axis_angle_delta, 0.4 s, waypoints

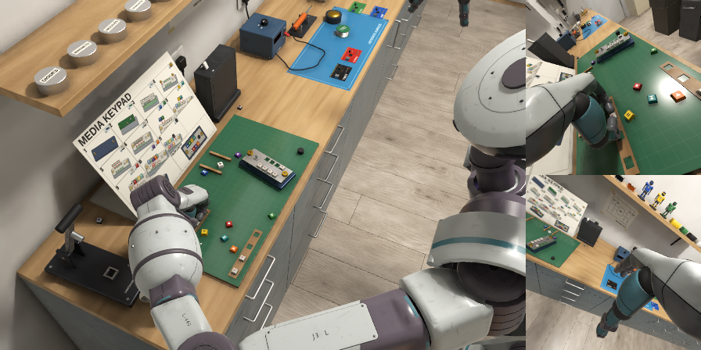R 327 -561 405, 0 0 -100, 100 -9 0, 119, tips 21 -14 152, 30 130 154, 6 130 155. L 739 113 14, 0 5 -100, -1 100 5, 1, tips 24 -42 133, 27 -72 136, 8 -54 93. Camera 261 696 1097, 27 -58 -77, -90 -43 1

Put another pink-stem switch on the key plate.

right position: 0.0 0.0 0.0; thumb: 0.0 0.0 0.0; index: 0.0 0.0 0.0
left position: 0.0 0.1 0.4; gripper: 0.1; thumb: 0.1 -0.2 -0.2; index: 0.1 0.4 -0.2; middle: 0.0 0.0 -0.3
